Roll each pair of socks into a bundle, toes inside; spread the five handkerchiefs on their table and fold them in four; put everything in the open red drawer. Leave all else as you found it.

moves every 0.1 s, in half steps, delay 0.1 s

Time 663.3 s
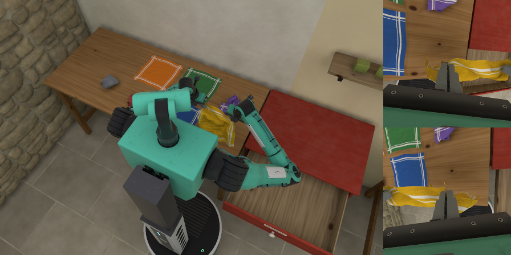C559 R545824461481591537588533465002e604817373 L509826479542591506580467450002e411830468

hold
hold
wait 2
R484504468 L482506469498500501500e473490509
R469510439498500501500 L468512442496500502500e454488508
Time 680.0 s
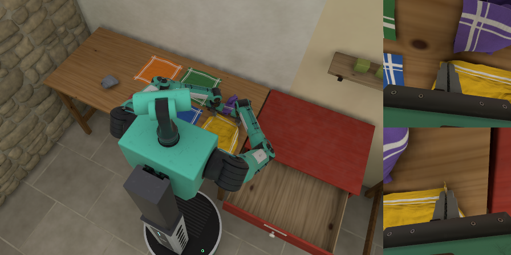C559 R565896494500600500589501455002e579822403 L525898514500600500589500455002e446797492

R500510500 L500512500
R498514501 L500512500
R500512500500500500510 L500510500500500500510
R504508495500500500508 L496506502500500500507
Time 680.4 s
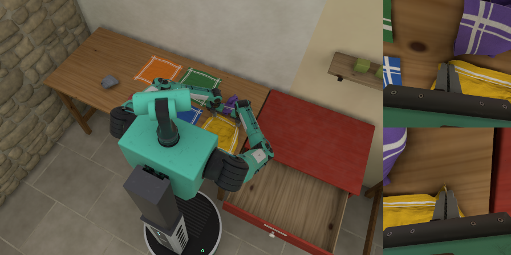C559 R565898494500600500589501455002e578822403 L525901514500600500589500455002e448799491

R510504493500500500518 L492506502500500500512
R511500495 L488504504
R511500495500500500518 L488506504500500500509
R508498494 L487506502
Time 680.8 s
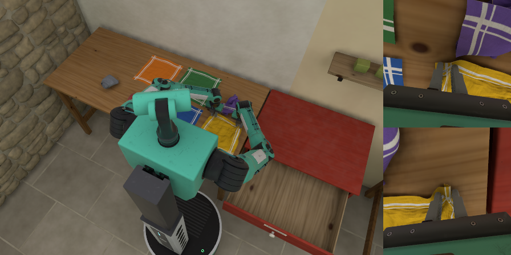C559 R567899493499600500589501455029e578822403 L524901515500600500589500455023e447799491

R508498494499500498511 L487506502500500500509
R508500494 L486506503
R510500493500500500510 L486506503500500500508
R510498493 L486506503
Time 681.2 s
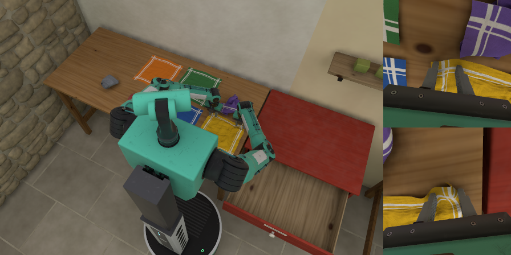C559 R569899492500600500589500455049e579822402 L523901516500600500589500454040e446799491

R508498494 L487506502
hold
hold
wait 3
R499500503
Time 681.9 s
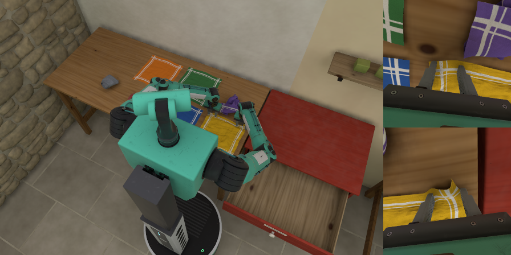C559 R570899491500600500589500455050e580822401 L522901516500600500589500454040e444799492

hold
hold
hold
R499488498 L495494498
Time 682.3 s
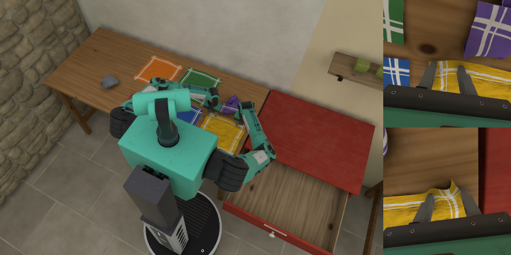C559 R570899492500600500589500455050e580822401 L521901516500600500589500454040e444799492

R499478498e513492503 L495484498
R499472498e513490503 L497474499500500500500
R500470496e511492499 L496468497
R500466496505500502500e514494493 L495466496500500496500
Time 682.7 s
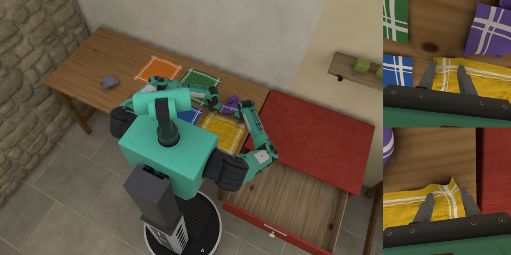C559 R570896492500600500589500455050e582821401 L521898517500600500589500455040e443797493

R498464496508500503500 L494466496499500489500
R495462496511500503500 L491462500498500487500e468480516
R497462495511500503500 L489460501496500488503
R497460495509500504500 L489460501498502487500
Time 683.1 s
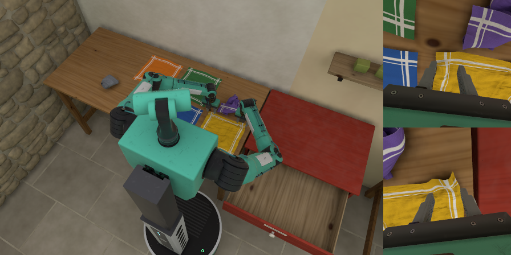C559 R570887491498600507589505455050e587820396 L520890516507600499589493455042e436793497

R496458493509500504500 L485458501498502487500
R494454492511498503500 L481454503498500487500
R495450491511498503500 L477454503498500487500
R495448489510500502500 L475452504498500487500
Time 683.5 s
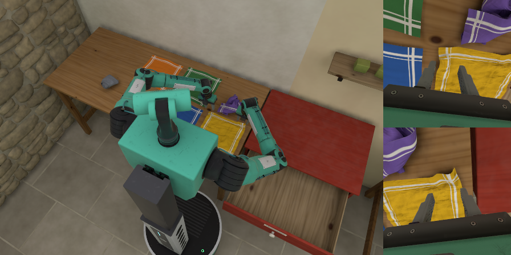C559 R569878490495599514589511456050e591820391 L516881517516599498588484454043e425789499

R494448488510500502500 L472450503497500490503
R494446488509500504500 L471448504497502490500e452476507
R494448488509500504500 L471450506499502489500e454476506
R497468490 L481468503498500492500e470486502
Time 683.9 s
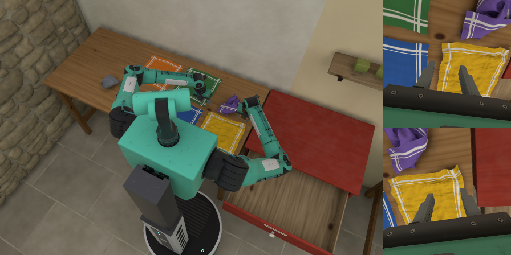C559 R568866488493597521589516457050e596819386 L510870519525597496586476454046e413784501

R498488496503500501500
R500498500 L499498498500500500500
hold
hold
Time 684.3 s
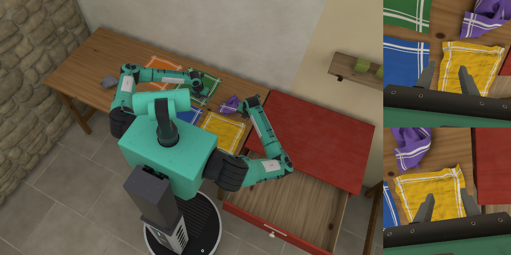C559 R568864487492597523589517458050e597819384 L509867519527596495585474454046e409782501

L499498498
hold
hold
hold
B502502498
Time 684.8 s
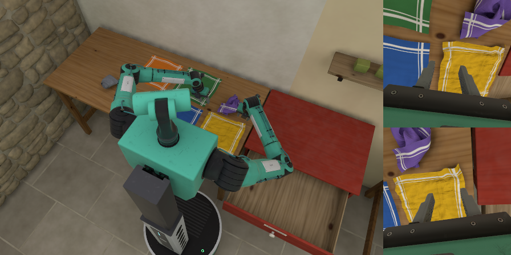C559 R568864487492597523589517458050e597819384 L509867519527596495585474454046e409782501

B510509492
B520519485
B529528478
B537535472
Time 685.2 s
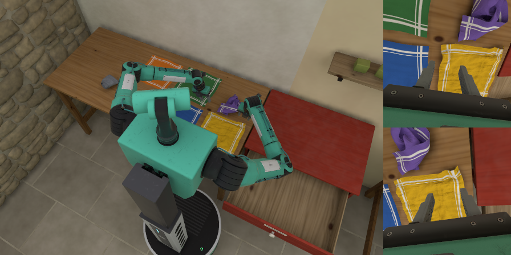C559 R569863488492597524588518456050e596819387 L511867521527596496584474453046e411782508

B542539468
B544540466
B542539467
B538536470
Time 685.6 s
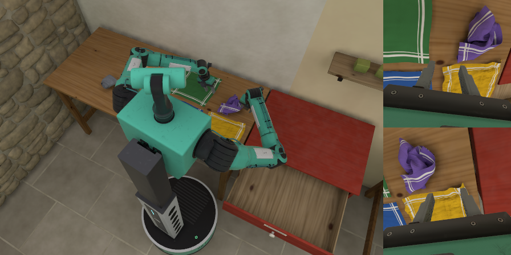C559 R574864502495597524584517449050e592819398 L519868540526596492580474446046e419782536

B532530475
B524523481
B514514489
hold
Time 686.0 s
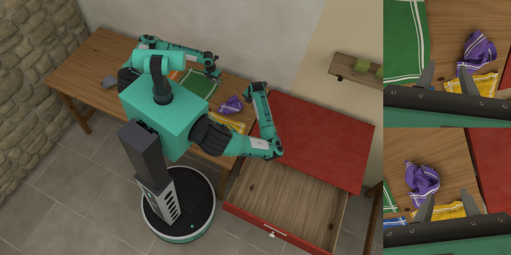C559 R580864514497597524579517441050e589819407 L529868557526596490574474439046e427782559

hold
hold
hold
hold
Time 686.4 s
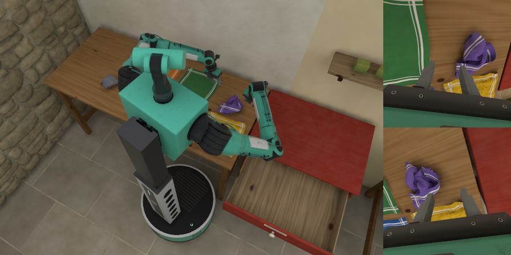C559 R581863514497597525579517441050e589819407 L529867557525596490574474438046e427782561

hold
hold
hold
hold
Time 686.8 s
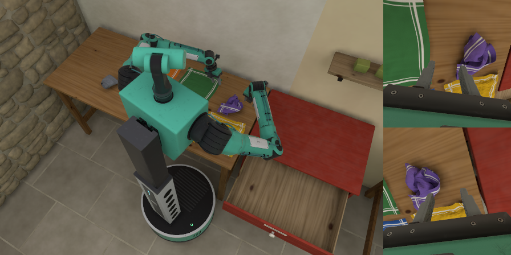C559 R581864515497597524579517441050e589819408 L529868558525596490574474438046e428782560

hold
L503512489496498497497
L505526479493494495496
L507530474493494495500
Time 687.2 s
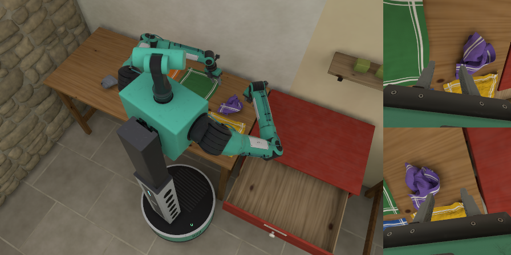C559 R581864514497597524579517441050e589819408 L530868557526596489574473439043e428783560

L507528474495494494500
L507528474495494494500
L507530474493494495500
L507530474493494495497
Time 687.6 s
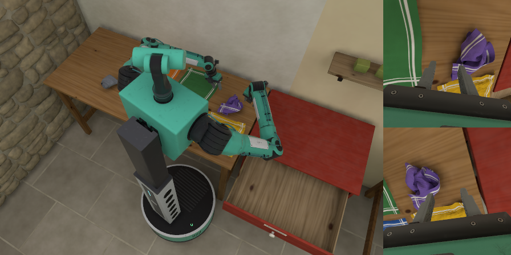C559 R581864514497597524579517441050e589819408 L531875552531594486576467444042e428789558

L506530477493494495500
L505528475493494495500
L507528474495492494500
L505530475495492494500e508522489
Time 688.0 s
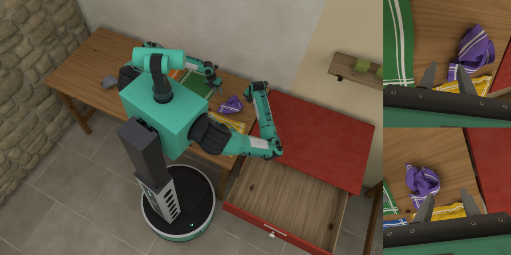C559 R581864514497597524579517441050e589819408 L533882546535592482577461449039e428794556

L506528477492494493496
L508528476492494493500
L508530476495494494500
L505530475495494494500
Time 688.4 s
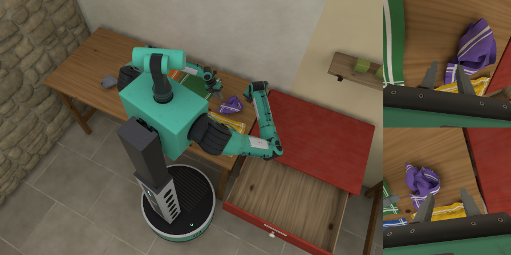C559 R581864514497597524579517441050e589819408 L535889541541589479577454456035e429799553

L504526478493494495500
L503514485
L502502495
hold
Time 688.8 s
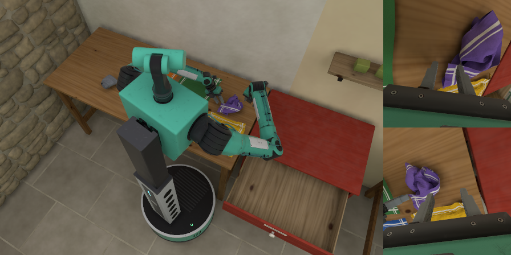C559 R581864514497597524579517441050e589819408 L536895537544587477577450460035e429804550

hold
L501502497
L505506497
L510508497
L510506497
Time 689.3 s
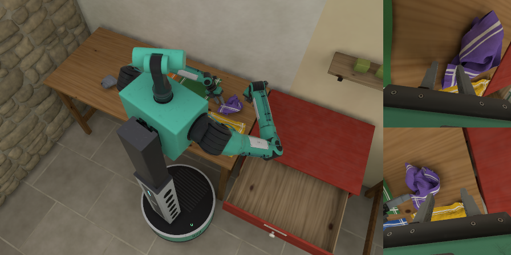C559 R581864514497597524579517441050e589819408 L537896537544587477577450460035e430805550

L511504495
L512500492
L512498492
L512498492
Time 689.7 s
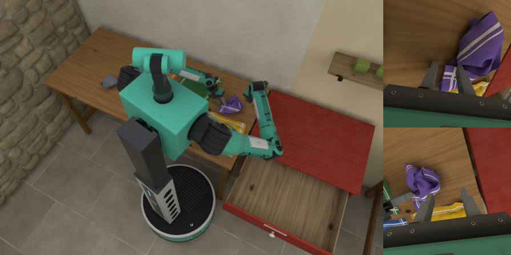C559 R581864514497597524579517441050e589819408 L540897536544587477577450460035e433806549

L513498491
L512496492
L506496495
hold
